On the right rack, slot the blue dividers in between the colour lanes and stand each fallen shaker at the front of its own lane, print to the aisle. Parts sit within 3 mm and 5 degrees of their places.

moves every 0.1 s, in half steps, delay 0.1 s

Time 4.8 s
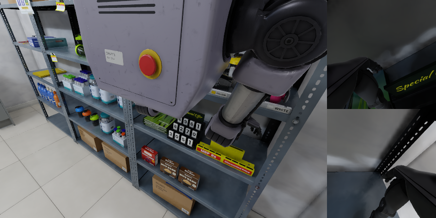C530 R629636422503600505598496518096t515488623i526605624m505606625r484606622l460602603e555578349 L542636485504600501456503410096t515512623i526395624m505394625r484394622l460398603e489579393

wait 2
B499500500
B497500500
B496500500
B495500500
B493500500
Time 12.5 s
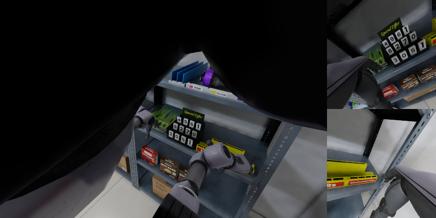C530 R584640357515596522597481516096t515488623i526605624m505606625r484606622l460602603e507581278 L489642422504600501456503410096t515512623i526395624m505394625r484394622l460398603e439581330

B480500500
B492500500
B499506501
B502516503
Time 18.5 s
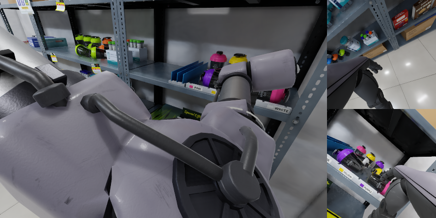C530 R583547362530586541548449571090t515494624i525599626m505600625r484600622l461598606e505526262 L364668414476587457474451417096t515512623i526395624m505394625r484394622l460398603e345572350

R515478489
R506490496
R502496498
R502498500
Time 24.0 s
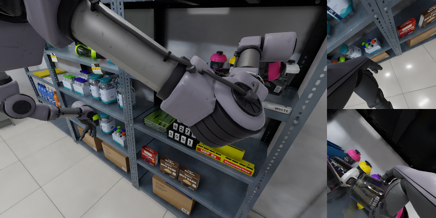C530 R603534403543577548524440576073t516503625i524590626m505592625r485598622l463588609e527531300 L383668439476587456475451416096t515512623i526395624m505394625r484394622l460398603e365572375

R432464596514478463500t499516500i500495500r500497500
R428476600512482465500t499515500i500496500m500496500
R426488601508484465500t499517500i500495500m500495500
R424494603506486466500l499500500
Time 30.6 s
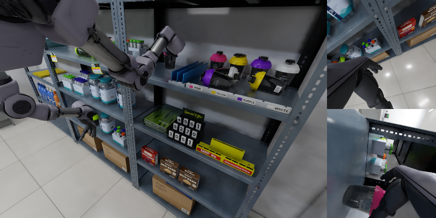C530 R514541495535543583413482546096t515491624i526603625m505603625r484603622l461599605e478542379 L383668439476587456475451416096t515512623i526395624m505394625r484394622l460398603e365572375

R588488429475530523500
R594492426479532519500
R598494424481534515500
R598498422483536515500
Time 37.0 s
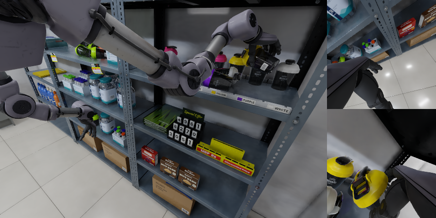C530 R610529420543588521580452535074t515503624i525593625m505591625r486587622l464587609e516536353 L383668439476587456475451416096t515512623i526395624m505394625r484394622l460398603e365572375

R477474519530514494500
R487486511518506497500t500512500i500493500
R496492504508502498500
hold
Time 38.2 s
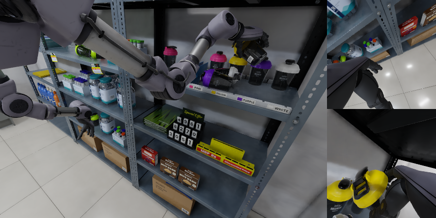C530 R599522428551579534580442514074t515503625i525593626m505591625r486588621l464587609e505540357 L377668441476587456475451416096t515512623i526395624m505394625r484394622l460398603e359572377

B497555503
Rt501520499 B497561503
Rt501518500i499490501m500495500 B497564503
Rt501516500i500492501 B497563502
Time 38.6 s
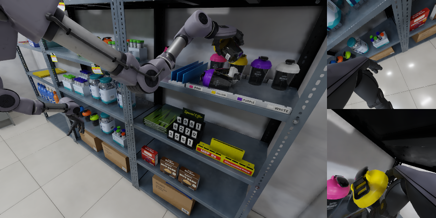C530 R577522440551579535580442515074t515503624i525592625m505591625r486587622l464587609e484540368 L355668451476587456476451416096t515512623i526395624m505394625r484394622l460398603e337572387

Rt501514500i500493501m500496500 B497562502
Ri500492501r500499500 B497559503
Ri499491501 B497552503
Rt501515500 B497546502
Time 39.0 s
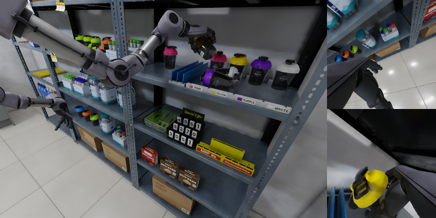C530 R551523453551579535580442515074t515503624i525593626m505591625r486587622l464587609e459540381 L328668463476587456477451416096t515512623i526395624m505394625r484394622l460398603e312572398

Rt501516500i499490500 B498535501
Rt502517500m500495500r500498500 B499523501
B500512501
hold
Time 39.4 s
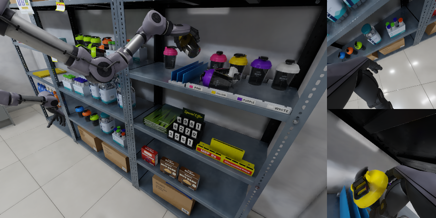C530 R535523461551579535580442516074t515503624i525592625m505591625r486588622l464587609e443540388 L313668470477587456477451416096t515512623i526395624m505394625r484394622l460398603e296572405

Rt501515500i500492501m500496500
Rt501514500i500493501
Rt500513500m500497500r500499500
hold
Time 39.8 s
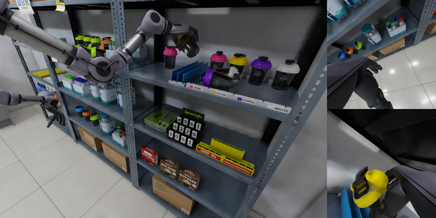C530 R535523461551579535580442516074t516503624i525593625m505591625r486587622l464587609e443540389 L313668470477587456477451416096t515512623i526395624m505394625r484394622l460398603e296572405

Rt500514500i500491501m500496500
Rt501515500
hold
hold
R498502504506502502500t502517500i500491500
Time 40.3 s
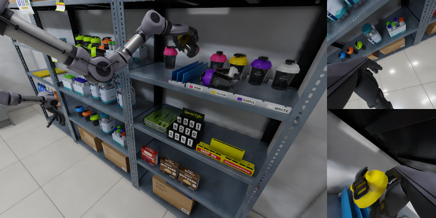C530 R535523461550579535580442516074t515503624i525593626m505591625r486587622l464587609e443540389 L313668470477587456477451416096t515512623i526395624m505394625r484394622l460398603e296572405

R494504508512506503500i500490500
R489510515523510509500
R485516523533514512500t501516500i500491501
R480522529539518514500t501515500i500492501
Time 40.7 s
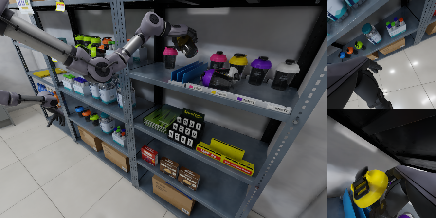C530 R534524463550577541582443507074t515503624i525592625m505591625r486587622l464587609e441541390 L313668470477587456477451416096t515512623i526395624m505394625r484394622l460398603e296572405

R478524531541520514500t501513500
R478524531543520514500
R476524531543520512500t501514500
R476526531543518512500
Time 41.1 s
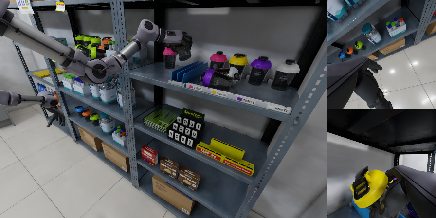C530 R529528471549566556586455478074t515503624i525593626m505591625r486587622l464587609e435544394 L313668470477587456477451416096t515512623i526395624m505394625r484394622l460398603e296572405

R476528531543518512500
R478530529541518512500
R478532529541518514500
R482536527539518514500
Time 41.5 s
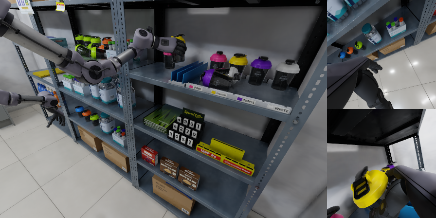C530 R524534478553551568585473454074t515503624i525593626m505591625r486587622l464587609e429545398 L313668470477587456477451416096t515512623i526395624m505394625r484394622l460398603e296572405

R483542525535518512500
R485546521531518510500
R489542515524514507500
R494538508514508505500
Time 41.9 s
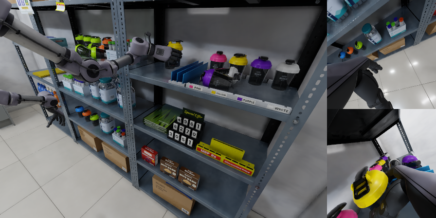C530 R520542483559537572579495438074t515503624i525593626m505591625r486587622l464587609e425545402 L313668470477587456477451416096t515512623i526395624m505394625r484394622l460398603e296572405

R500528502
R500516502502500500500
hold
R500500500
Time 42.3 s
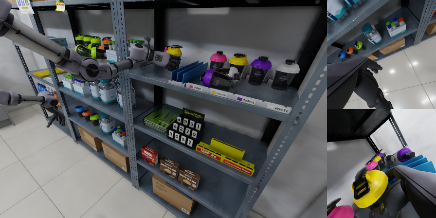C530 R519549485561533572576501435074t515503624i525593626m505591625r486587622l464587609e424544403 L313668470477587456477451416096t515512623i526395624m505394625r484394622l460398603e296572405

hold
hold
hold
R500504500498502502500
R500508500
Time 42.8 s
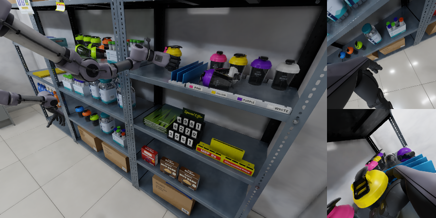C530 R519549485561534572576501435074t515503624i525593626m505591625r486587622l464587609e424545402 L313668470477587456477451416096t515512623i526395624m505394625r484394622l460398603e296572405

R500512500498500504500
R502518500
R502516500498500502500
R500510500
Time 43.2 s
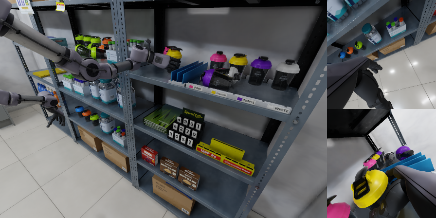C530 R520552484560536571576502435074t515503624i525593626m505591625r486587622l464587609e424544403 L313668470477587456477451416096t515512623i526395624m505394625r484394622l460398603e296572405

hold
hold
Rt501510501i500494501m500497500
Rt500503500i500498500m500499500r500499500
Rt500499500i500501500m500501500r500501500
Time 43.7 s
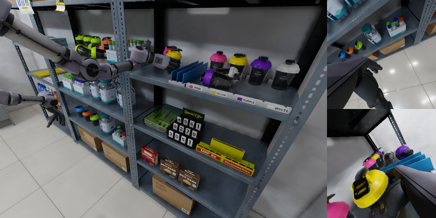C530 R520553484560536571576501435075t515502624i525593626m505591625r486587622l464587609e424544403 L313668470477587456477451416096t515512623i526395624m505394625r484394622l460398603e296572405

Rl500501500
Ri500501500m500501500r500502500
Rt500499500i500501500m500501500r500502500l500502500
Rt500497500i500503500m500503500r500504500l500501500
Rt500492500i501506500m500507500r499508500l499505498
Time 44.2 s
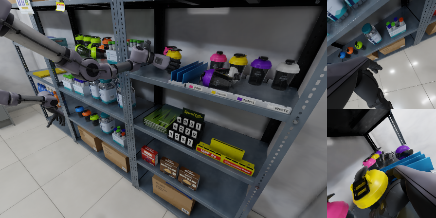C530 R520553484560536571576502435079t515500624i525594626m505593625r485589622l463589609e424544403 L313668470477587456477451416096t515512623i526395624m505394625r484394622l460398603e296572405

Rt500491500m500509500r499512500l498510496
Rt500494500i500504500r499509500l498510496
Ri500502500r499506500
Rr500502500
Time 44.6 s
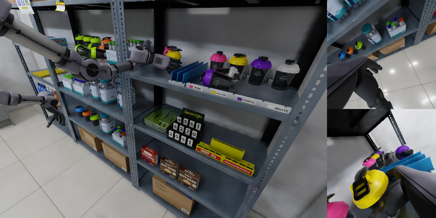C530 R520553484560536571576502435096t515491624i525601626m505602625r484601622l461598605e424544403 L313668470477587456477451416096t515512623i526395624m505394625r484394622l460398603e296572405

hold
R496496494
R489490487
R476480473
R468470460498500500500
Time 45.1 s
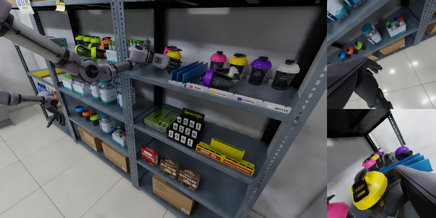C530 R518552483560536571576502435096t515491624i526602626m505602625r484602622l461599605e423546402 L313668470477587456477451416096t515512623i526395624m505394625r484394622l460398603e296572405

R469464456490496499500
R477458457482490493500
R496458460471484490500
R510462461463480488500
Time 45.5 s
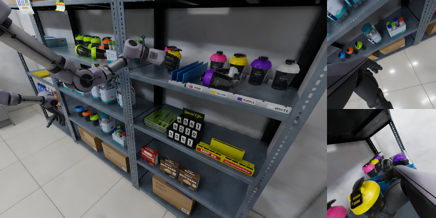C530 R512544474558540571578495438096t515491624i526602626m505602625r484602622l461599605e419553394 L313668470477587456477451416096t515512623i526395624m505394625r484394622l460398603e296572405

R524470461461476486500
R533476456459472484500
R541484453459468484500
R547488453457466485500
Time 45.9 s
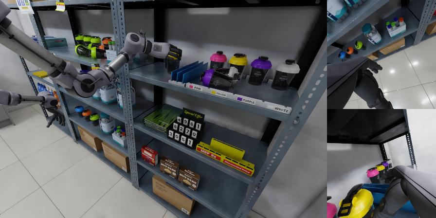C530 R516538465551555567586472458096t515491624i526602626m505602625r484602622l461599605e426555386 L313668470477587456477451416096t515512623i526395624m505394625r484394622l460398603e296572405

R551490451457466483500
R553492449455464481500
R553496449457464481500
R555498447457464481500
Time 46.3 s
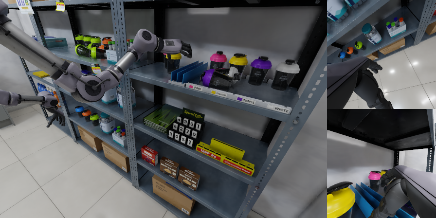C530 R527536454542570558588452494096t515491624i526602626m505602625r484602622l461599605e439553370 L313668470477587456477451416096t515512623i526395624m505394625r484394622l460398603e296572405

R557498445459464482500
R555500445461464482500
R555502443465466482500
R553506443469466484500
